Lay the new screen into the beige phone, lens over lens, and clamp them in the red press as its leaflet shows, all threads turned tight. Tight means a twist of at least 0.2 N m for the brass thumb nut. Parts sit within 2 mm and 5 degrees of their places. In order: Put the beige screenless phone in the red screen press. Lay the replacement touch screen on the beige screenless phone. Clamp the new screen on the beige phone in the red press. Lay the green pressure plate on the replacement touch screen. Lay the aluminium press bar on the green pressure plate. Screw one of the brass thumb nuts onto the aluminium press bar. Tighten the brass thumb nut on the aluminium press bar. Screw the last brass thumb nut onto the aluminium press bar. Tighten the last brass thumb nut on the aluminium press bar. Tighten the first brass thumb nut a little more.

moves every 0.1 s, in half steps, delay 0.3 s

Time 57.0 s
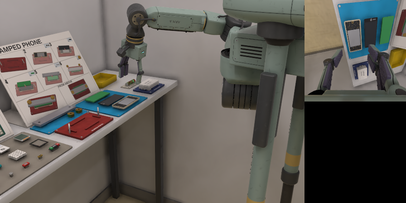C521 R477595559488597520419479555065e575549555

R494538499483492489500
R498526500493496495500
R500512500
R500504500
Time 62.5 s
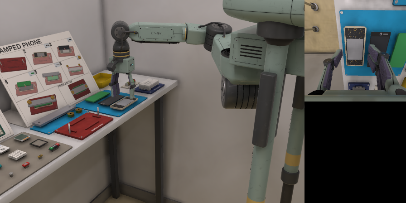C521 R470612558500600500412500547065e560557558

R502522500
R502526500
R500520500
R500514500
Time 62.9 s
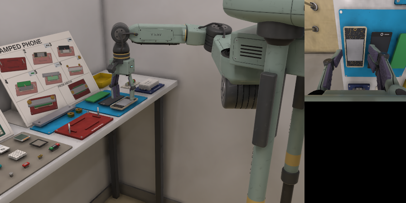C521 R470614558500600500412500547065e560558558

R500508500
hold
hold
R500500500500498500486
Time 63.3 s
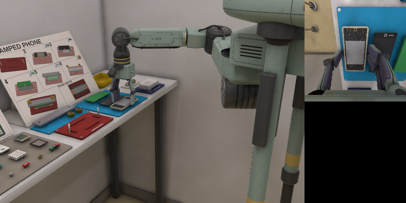C521 R470618558500600500412500547065e560560558

hold
hold
hold
hold
R500500500500500500492
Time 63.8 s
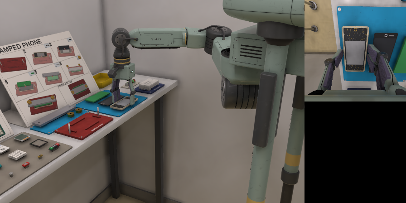C521 R470618558500600500411500546059e560560559

hold
hold
R500478498
R497458495
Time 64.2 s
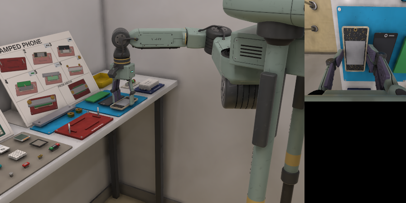C521 R470618558500600500411500546058e560560559

R488450484
R478452472
R466462454
R454470436
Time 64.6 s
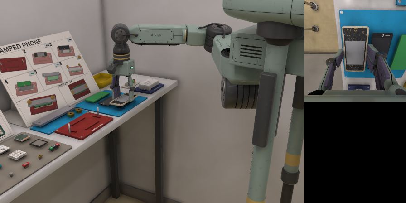C521 R470612557500600500411500546058e560558558

R447482423
R444490418
R441496416498502500500
R439498415
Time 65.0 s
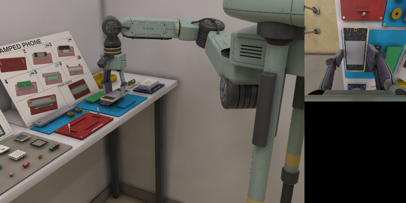C521 R462605546500600500411500546058e552553556

R442504418
R447508425500500502500
R456516436
R462526449
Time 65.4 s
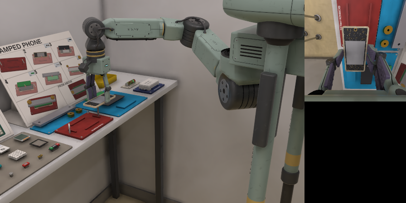C521 R449604529501600500412501547058e538551553

R474536467
R486538481
R496532493
R500524498
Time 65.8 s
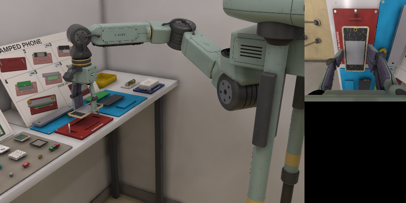C521 R440609516500600500412500547058e525552548

hold
R500504500
hold
hold
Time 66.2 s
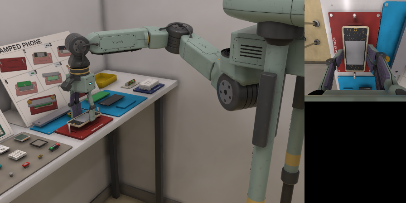C521 R439615515500600500412500547058e523555548

hold
R502502500
R502504498
R500504498500498500500
R500504498
R500506498
R500508500
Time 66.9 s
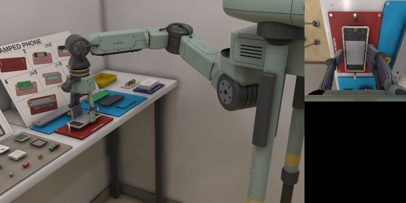C521 R439616514500600500412500547058e523556548

R500508500
R500508500
hold
R500502500
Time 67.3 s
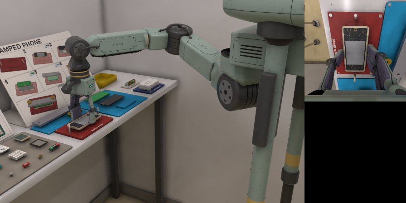C521 R439617514500600500411500546058e523557548

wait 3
R502500498
hold
hold
R500502500
hold
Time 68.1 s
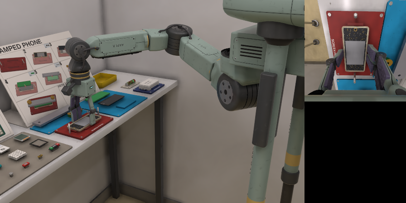C521 R439618514500600500411500546058e523557548

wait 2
R500502500500500500510
R500500500500500500506
hold
R500500500
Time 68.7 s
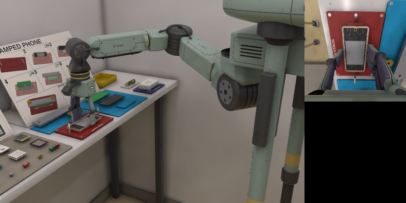C521 R439618514500600500412500547058e523557548

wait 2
R501476504504500507500
R502452508509500514497
R505438522515500523500
R508444535518500529500
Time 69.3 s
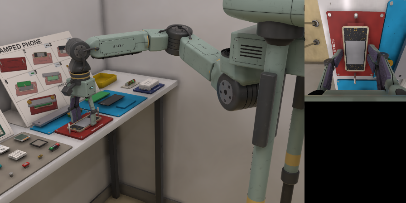C521 R439618514500600500411500547064e523557548

R510454547519500531500
R513464552519500533500
R515472558519500533500
R515480558519500533500
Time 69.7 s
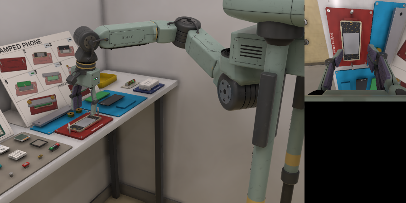C521 R440607518484598510413482546061e532550550

R515488562519500531500
R518494566516500525500
R522498575506500509500
R523502581496500491500
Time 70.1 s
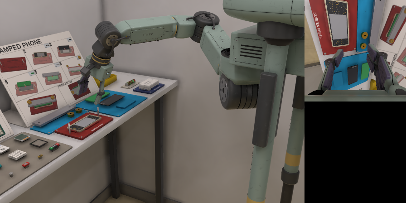C521 R443601530462589523421455541061e548547554

R522506573487500478500
R522508563482500471500
R520512555481500467500
R518516555480500465500
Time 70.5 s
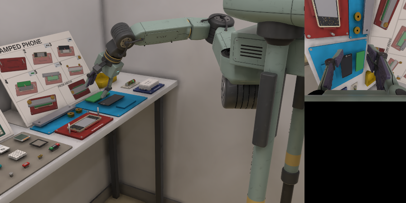C521 R447600545455585528424447538061e561550556

R518522553481500467500
R519526551481500467500
R517534543484500471500
R511538532486500474500
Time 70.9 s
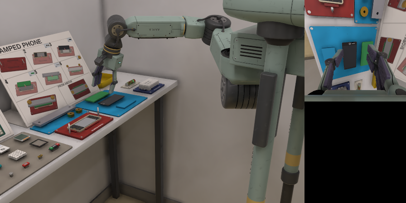C521 R452603558476596515415471544061e557551556

R506536517492500483500
R503528505496500493500
R502516502
hold
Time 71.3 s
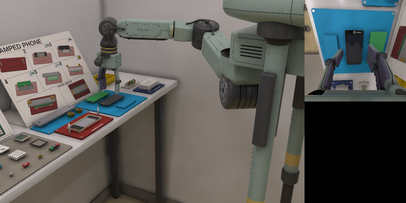C521 R455610568497600502411496546061e547555556

hold
hold
R500508502500502500500
R501518504
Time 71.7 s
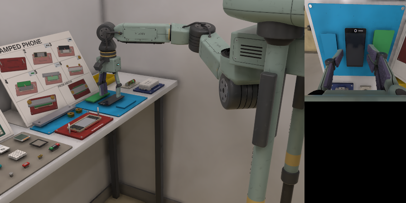C521 R456614568500600500411500546061e545557556

R500524502
R500520500
R500514500
hold
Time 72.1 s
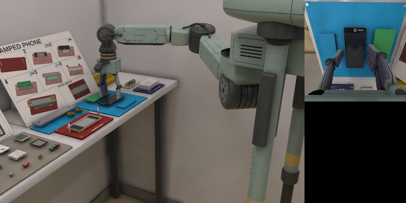C521 R456616569500600500412500547061e545558556

hold
R500500500500500500488
hold
hold
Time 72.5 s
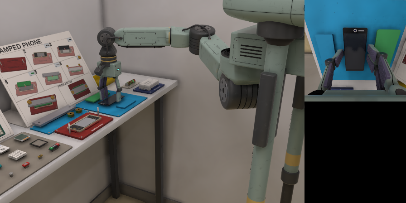C521 R456619569500600500412500547061e545559557

hold
hold
hold
R500500500500500500494
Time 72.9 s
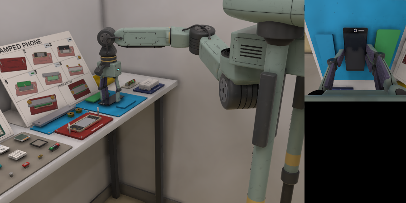C521 R456619569500600500412500547054e545559557

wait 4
R500478498
R498456492
R493448479
R488454462
R481464439
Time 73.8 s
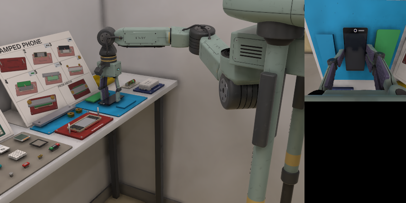C521 R456617569500600500412500547054e545558556

R475472420
R472484406
R470492400
R471498402
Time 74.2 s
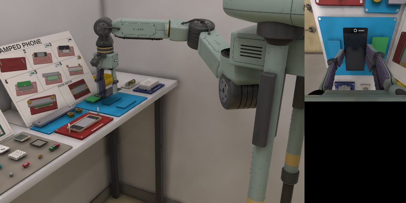C521 R453607561500600500412500547054e543553555

R470500400
R470502400
R471506404
R475514420
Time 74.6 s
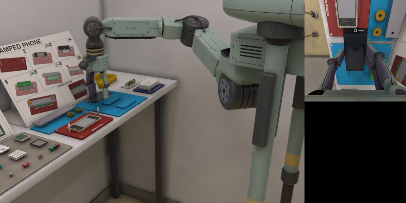C521 R447605541500600500412500547054e536550552

R479522433
R486532456
R492538473
R497534488
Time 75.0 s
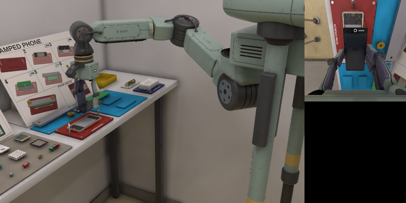C521 R441607521500600500412500547054e527549548

R499524496
R500514500500498500500
hold
hold
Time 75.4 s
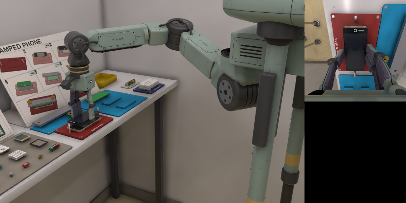C521 R439614514500600500412500547054e523552547

hold
R500500502
R500504502500502500500
R500506500
R500506500
R500506500
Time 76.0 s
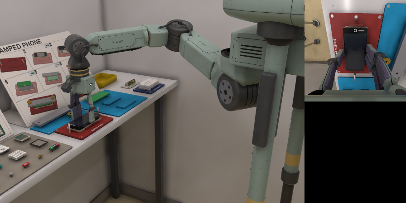C521 R439615514500600500411500546054e523553547

R500506500
R500504500
R500502500
R500502500
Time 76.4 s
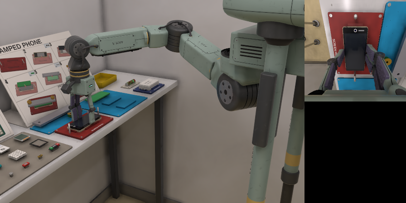C521 R439617514500600500412500547054e523554547

hold
hold
R500500500500500500510
R500500500500500500507
hold
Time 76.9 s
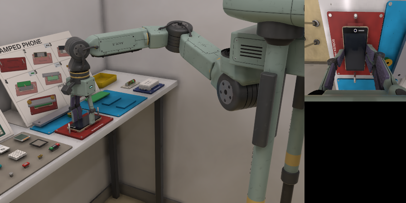C521 R439617514500600500412500547054e523554547

hold
hold
hold
R500478502504500507500
